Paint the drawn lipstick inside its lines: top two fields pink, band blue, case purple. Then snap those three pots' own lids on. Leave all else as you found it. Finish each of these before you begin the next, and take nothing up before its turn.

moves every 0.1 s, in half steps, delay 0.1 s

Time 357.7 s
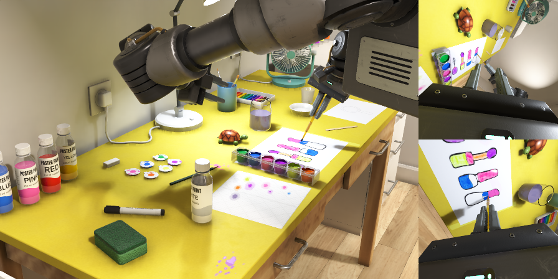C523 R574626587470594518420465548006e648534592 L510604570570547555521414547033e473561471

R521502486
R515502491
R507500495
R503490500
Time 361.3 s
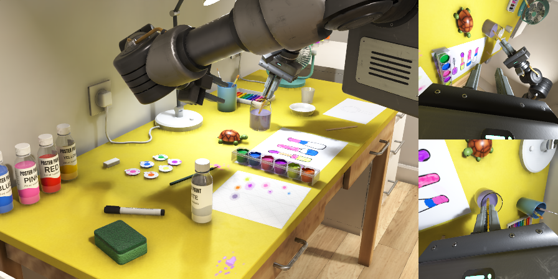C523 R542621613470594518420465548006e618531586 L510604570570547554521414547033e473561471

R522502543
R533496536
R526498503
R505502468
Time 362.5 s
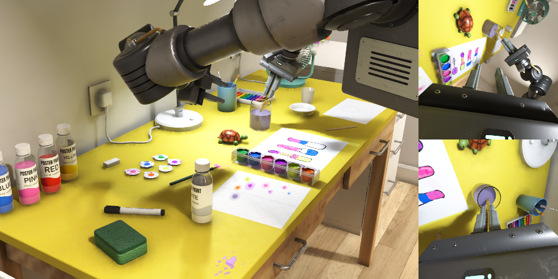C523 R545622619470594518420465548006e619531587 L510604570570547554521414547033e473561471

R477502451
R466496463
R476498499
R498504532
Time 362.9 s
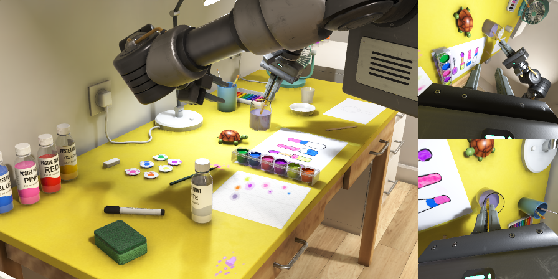C523 R543621612470594518420465548006e618531587 L510604570570547555521414547033e473561471

R522502546
R534494537
R519484508
R493476477
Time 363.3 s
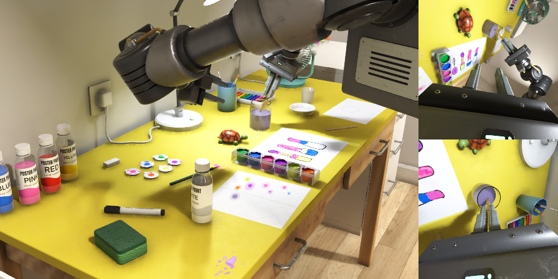C523 R545621619470594518420465548006e619531587 L510604570570547554521414547033e473561471

R484450472
R491424485
R498404499
R501410496
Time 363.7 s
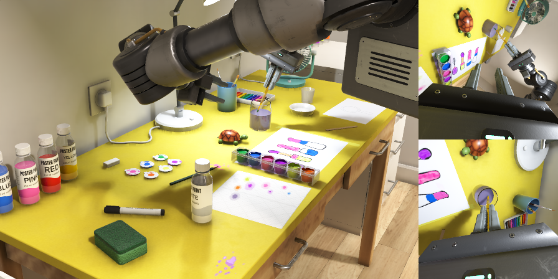C523 R544612615470594518420465548006e620525588 L509604570570546555521414547033e473561471

R494442469500498500500
R486482438500494500500
R479512407500492500500
R476520392500492500500
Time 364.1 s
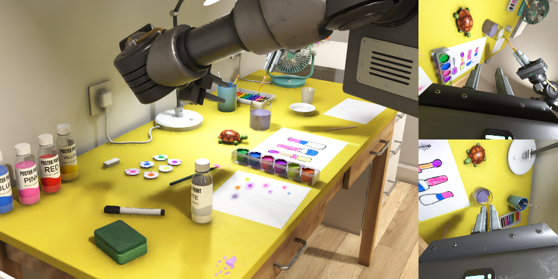C523 R543600610470594518419465547006e621517589 L510604570570547554521414547033e473561471

R475524383500492500500
R473524382500492500500
R473526382500492500500
R473528382498492499500
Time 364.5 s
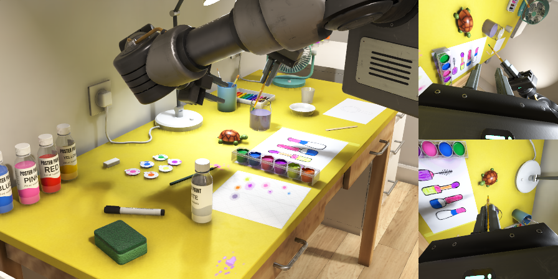C523 R538605588469593517417464542006e616520587 L510604570570547554521414547033e473561471

R473530382498492499500
R474530385499492502500
R475532383499492502500
R475534383500492500500
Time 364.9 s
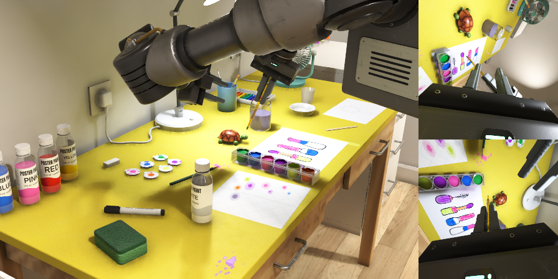C523 R532610565468594514414465538006e606524581 L510604570570547554521414547033e473561471

R474534385500492500500
R472536384502492501500
R473538382502492501500
R474538388500492500500
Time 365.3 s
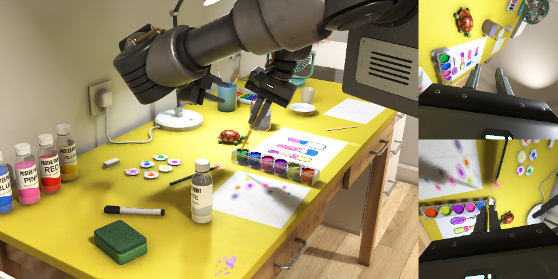C523 R527617542467593513413464533006e593531572 L510604570570547554521414547033e473561471

R480534410500494500500
R487526439499496502500
R494522469
R499520489
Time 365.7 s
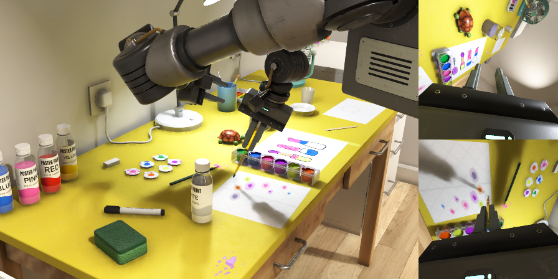C523 R523624524466593512411464529006e582537561 L509604569570546555521414547033e473561471

R501514498
hold
hold
R498492499
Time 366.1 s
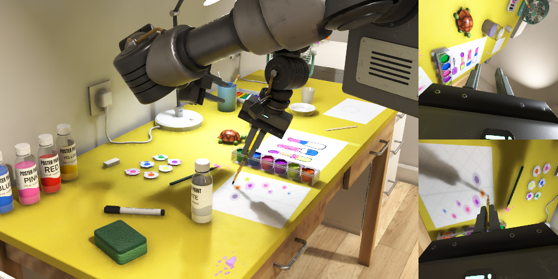C523 R522627523465593511412464529006e582539560 L510604570570547555521414547033e473561471

R497488495
R495496493
R496512492
hold
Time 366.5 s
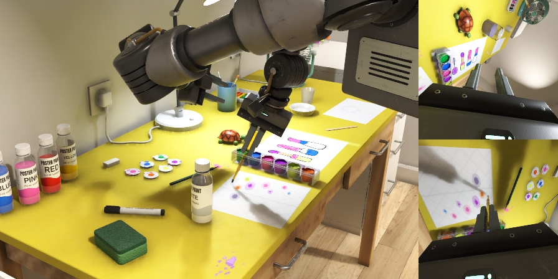C523 R522625522466593511412464529006e581538559 L510604570570547555521414547033e473561471

R500500497
R500478500
R505458504
R530456516501502498500
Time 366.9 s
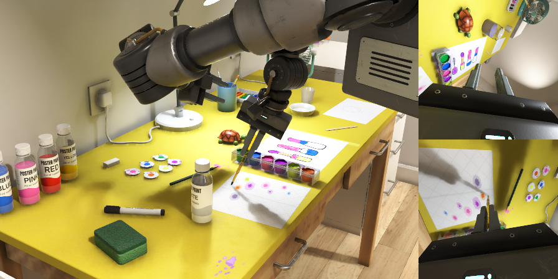C523 R522625521466593511412464529005e581539559 L510604570570547555521414547033e473561471

R560470530501504498500
R586480545500504497500
R600480554498506499500
R608478557498506499500e568452566
